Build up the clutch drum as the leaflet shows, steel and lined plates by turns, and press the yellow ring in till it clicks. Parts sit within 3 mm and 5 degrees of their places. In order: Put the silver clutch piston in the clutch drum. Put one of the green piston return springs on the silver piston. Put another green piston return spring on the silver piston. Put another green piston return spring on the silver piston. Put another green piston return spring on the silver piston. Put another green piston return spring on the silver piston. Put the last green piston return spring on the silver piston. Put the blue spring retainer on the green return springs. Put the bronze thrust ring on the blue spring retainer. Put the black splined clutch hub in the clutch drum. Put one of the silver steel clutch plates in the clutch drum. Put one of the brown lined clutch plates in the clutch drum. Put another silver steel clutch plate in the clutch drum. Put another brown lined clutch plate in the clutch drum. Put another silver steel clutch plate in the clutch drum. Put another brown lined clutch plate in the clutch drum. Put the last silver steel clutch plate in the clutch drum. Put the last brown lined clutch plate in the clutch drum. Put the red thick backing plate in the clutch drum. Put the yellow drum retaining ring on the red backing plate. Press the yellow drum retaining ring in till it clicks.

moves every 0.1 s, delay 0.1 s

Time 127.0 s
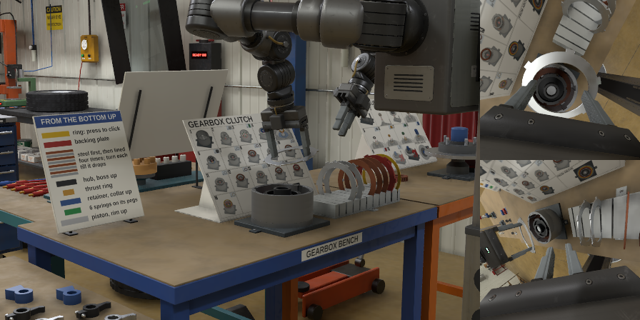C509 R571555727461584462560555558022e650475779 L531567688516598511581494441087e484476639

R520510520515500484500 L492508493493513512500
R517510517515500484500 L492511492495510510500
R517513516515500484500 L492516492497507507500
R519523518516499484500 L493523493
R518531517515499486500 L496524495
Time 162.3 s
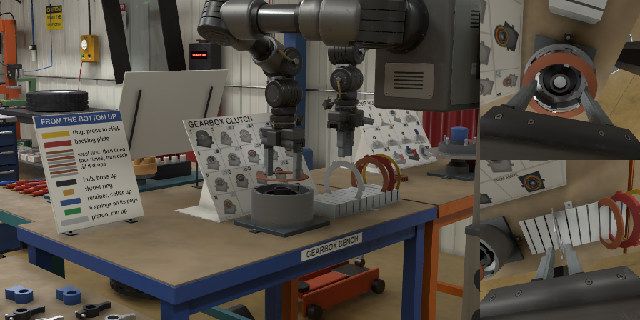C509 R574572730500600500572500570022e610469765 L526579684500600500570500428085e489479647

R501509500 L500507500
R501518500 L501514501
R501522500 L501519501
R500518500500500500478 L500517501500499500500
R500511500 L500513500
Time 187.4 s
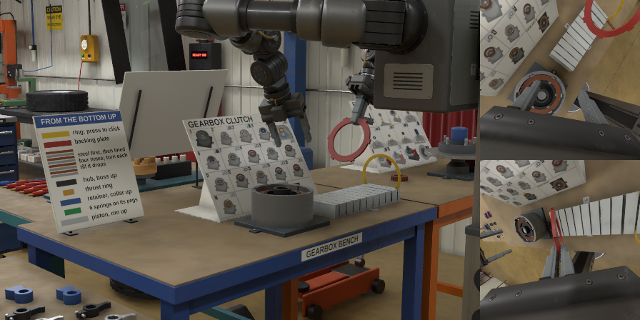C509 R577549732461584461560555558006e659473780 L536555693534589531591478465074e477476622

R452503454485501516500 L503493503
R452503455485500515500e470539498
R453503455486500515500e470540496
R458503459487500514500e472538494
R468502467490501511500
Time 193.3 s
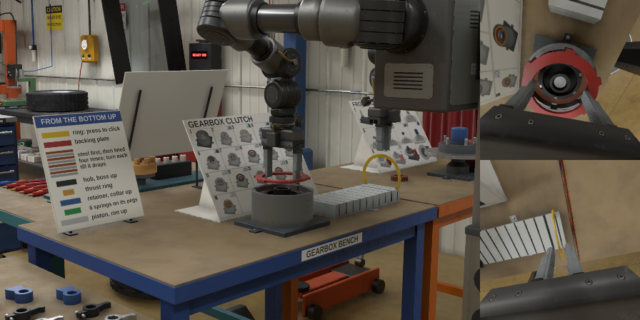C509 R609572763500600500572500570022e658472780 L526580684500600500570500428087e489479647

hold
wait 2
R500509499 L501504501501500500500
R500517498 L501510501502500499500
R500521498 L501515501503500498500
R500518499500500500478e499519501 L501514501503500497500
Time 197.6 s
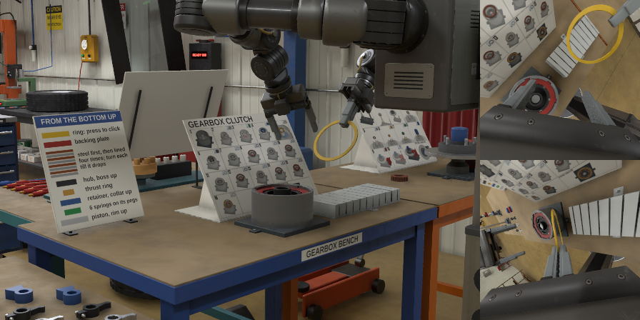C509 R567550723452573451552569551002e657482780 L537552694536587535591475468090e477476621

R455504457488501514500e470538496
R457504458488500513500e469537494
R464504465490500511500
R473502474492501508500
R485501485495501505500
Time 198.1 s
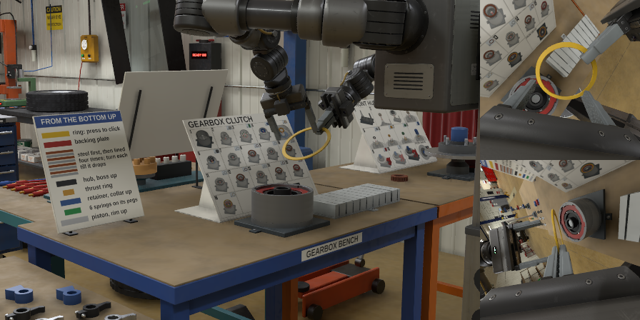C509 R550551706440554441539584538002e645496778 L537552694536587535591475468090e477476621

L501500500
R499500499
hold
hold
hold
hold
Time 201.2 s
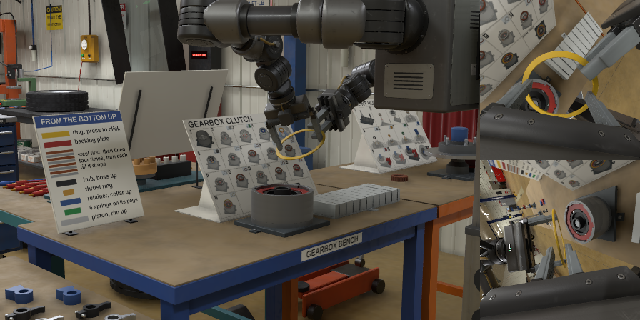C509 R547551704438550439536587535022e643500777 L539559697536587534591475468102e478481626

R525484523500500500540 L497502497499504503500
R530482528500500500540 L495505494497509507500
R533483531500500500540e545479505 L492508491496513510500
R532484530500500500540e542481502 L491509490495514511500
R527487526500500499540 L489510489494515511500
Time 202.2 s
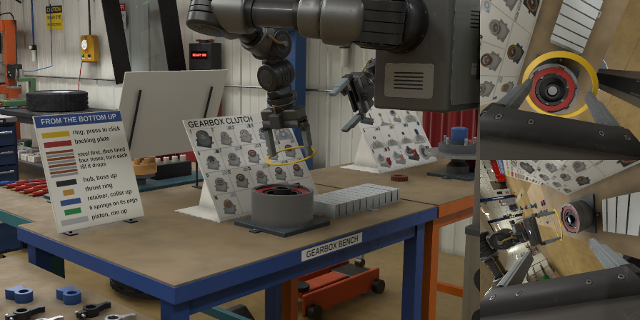C509 R568540723438550439536587535110e671489780 L531567688516598510576494435102e484474639

L493506493495515511500e514489522
L494507493495514511500
L494509493496512510500
L493514493497508507500
L493520493498504504500
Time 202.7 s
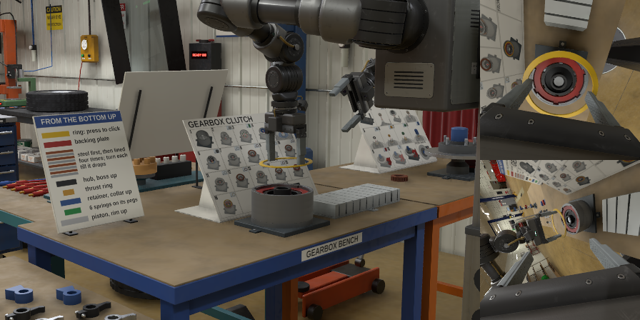C509 R568540723438550439536587535110e671489780 L528571685501600501561500420102e489472647

L494524495
L497519497
L499510499
hold
hold
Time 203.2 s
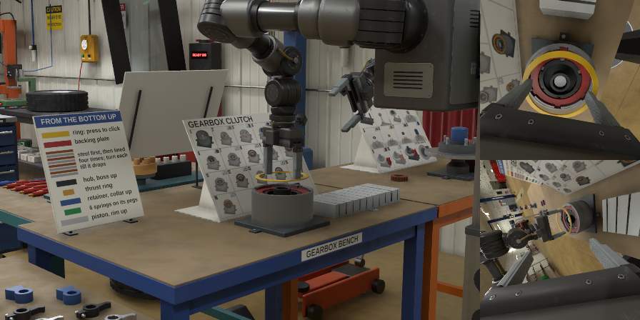C509 R567540723438550439536587535110e671489780 L526579684500600500560500420102e489478648

hold
hold
hold
hold
L501501499
L501506500501500499500
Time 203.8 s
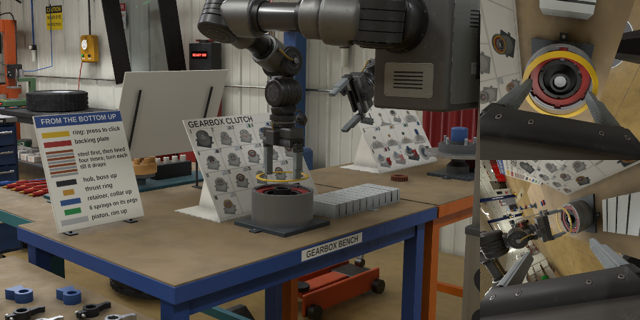C509 R567540723438550439536587535110e671489780 L526579684500600500560500420102e489478648

L501513500502500498500
L500517500503500497500
L500517500503500498500
L500512500502500499500
L501507500
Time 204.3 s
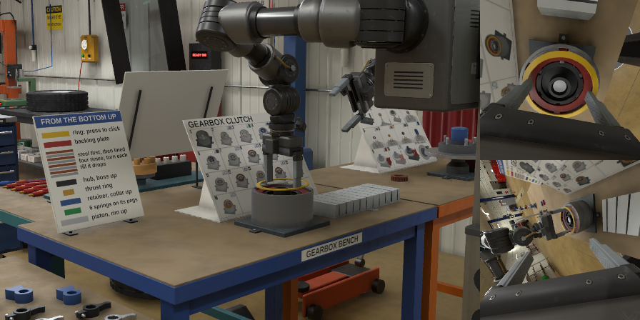C509 R567540723438550439536587535110e671489780 L527585684503600503560501420102e487484646

L499503499
L498502498
L498502498499500501500
L499503499498500502500
L500504500498500504500
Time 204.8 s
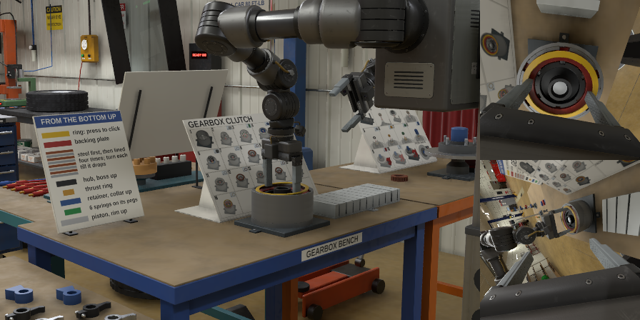C509 R568540723438550439536587535110e671489780 L526587684503600503560501420102e487485645

L500504500498500504500
Le506497509
hold
hold
hold
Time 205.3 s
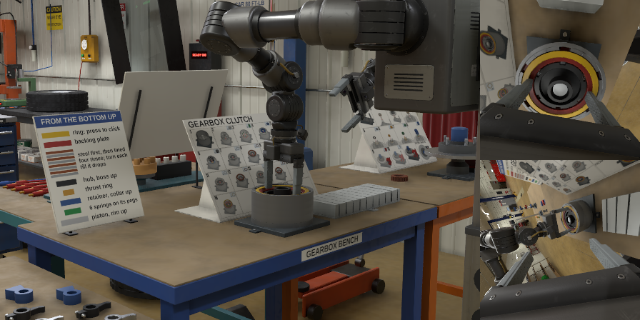C509 R568540723438550439536587535110e671490780 L526588684498600500560502420102e490484650

hold
hold
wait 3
L500500500500496499500
L500501499499493499500
L500501499499491499500
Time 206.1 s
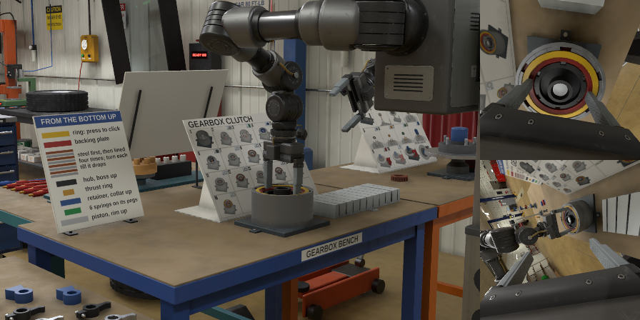C509 R568540723438550439536587535110e671490780 L526588684499600500562501422102e490485649

L500501499500491499500
hold
L500501499500497499500
hold
L500501499499500499490
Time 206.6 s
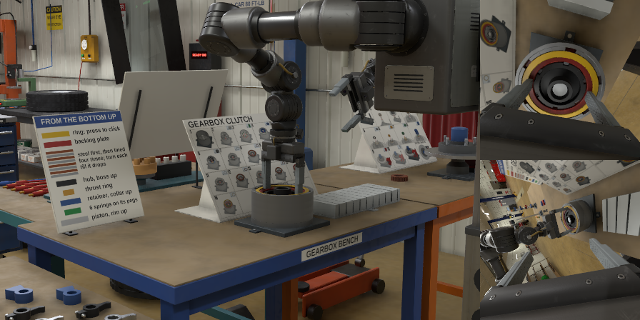C509 R568540723438550439536587535110e671490780 L526588684500600500570501428102e489485649

L500501500500500499490
L500501500500500500490
L500500500500500500500
hold
L500499500
L500498500
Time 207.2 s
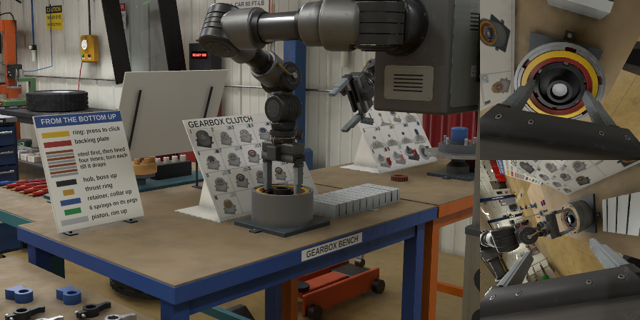C509 R567540723438550439536587535110e671490780 L527588683500600500570500428092e489486649

hold
L500500500500500500518
hold
L500501500
L500501500
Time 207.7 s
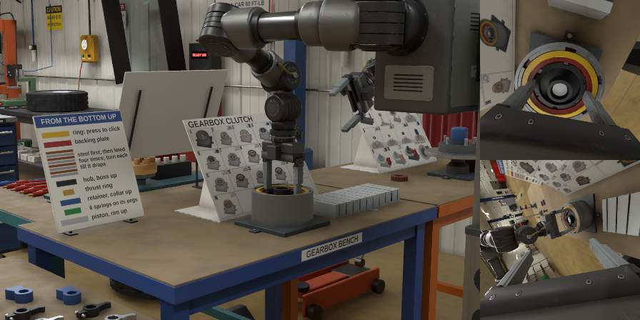C509 R567540723438550439536587535110e671490780 L527588684500600500570500428099e489485649

L500502500
L500504500
L500507500
L500509499
L500512499
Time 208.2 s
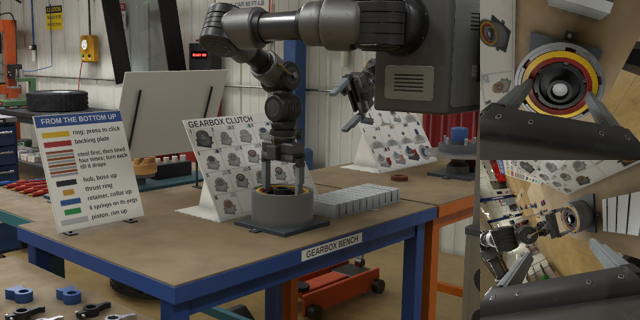C509 R568540723438550439536587535110e671490780 L526588684500600500570500428102e489486649

hold
hold
hold
L500507499
L500504499
L500500500
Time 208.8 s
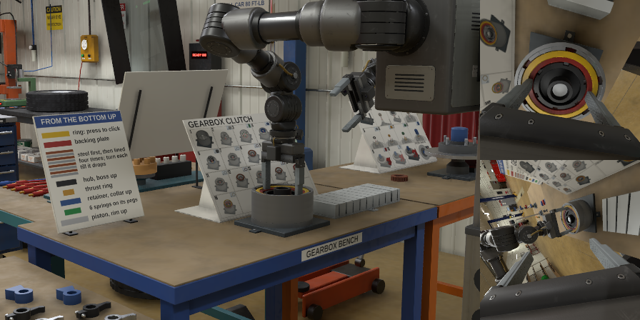C509 R568540723438550439536587535110e671490780 L526588684500600500570500428102e489486648

L500496500
hold
hold
hold
hold
hold
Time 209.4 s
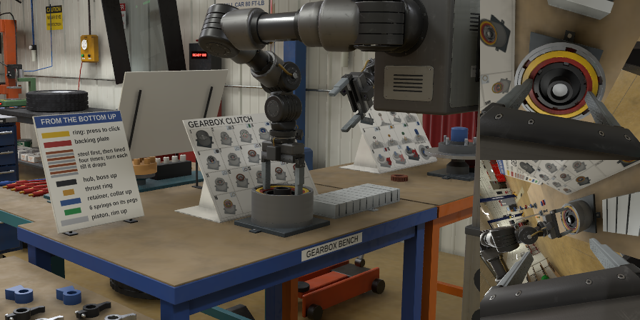C509 R567540723438550439536587535110e671490780 L526588684500600500570500428102e489486649

hold
L500495499500500500490
L500495499500500500490
L500495499500500500490
L501500499
L501497499
L500486500
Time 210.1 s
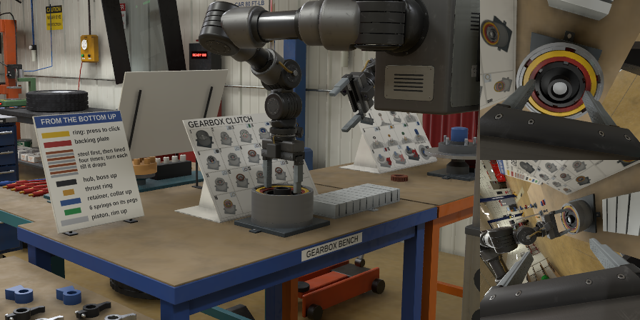C509 R568540723438550439536587535110e671490780 L527587684500600500570500428092e489485648

L499472500e500476498
L500461499500500500497e497467494
L498456496500500500518e497465490
L493454493e494465484
L490459489e494467481
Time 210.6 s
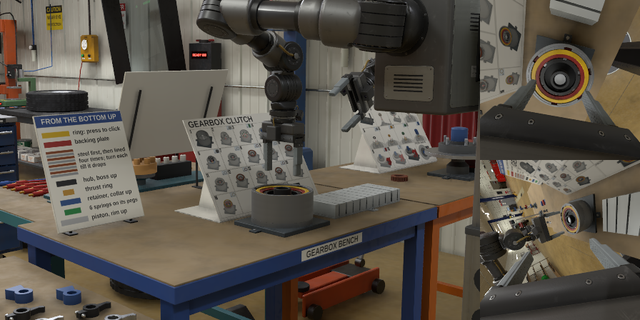C509 R568540723438550439536587535110e671490780 L526571683500600500570501428100e488470644

L489466490
L492477492
L496488496
hold
L500500500
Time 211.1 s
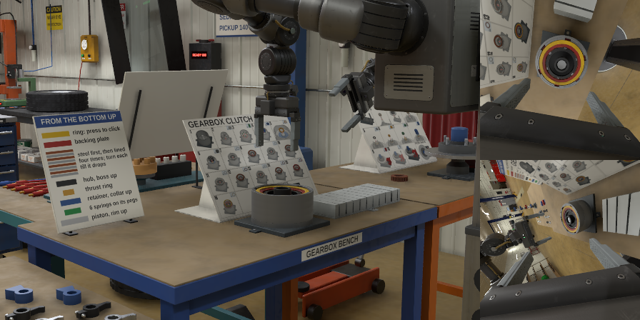C509 R567540723438550439536587535110e671490780 L522558679500600500570500428110e486462638

hold
hold
hold
hold
hold
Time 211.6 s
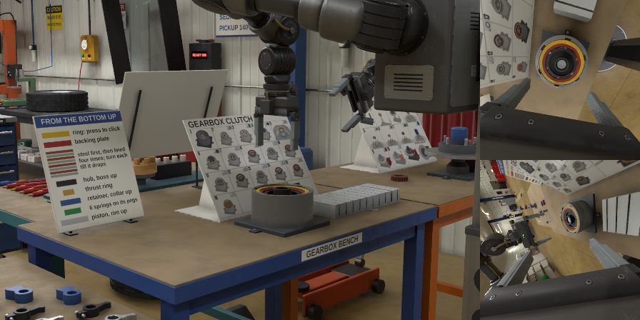C509 R567540723438550439536587535110e671489780 L522558679500600500570500428110e486462638

hold
hold
hold
hold
hold
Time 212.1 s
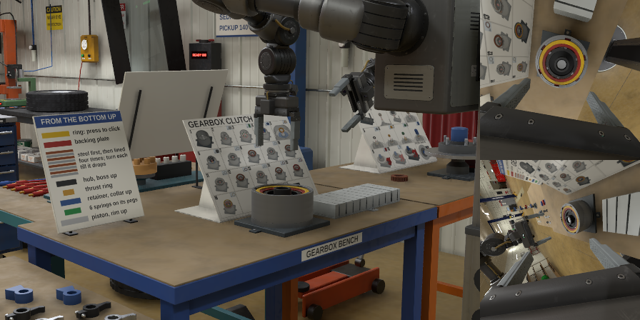C509 R567540723438550439536587535110e671489780 L522559679500600500570500428110e486462638

done
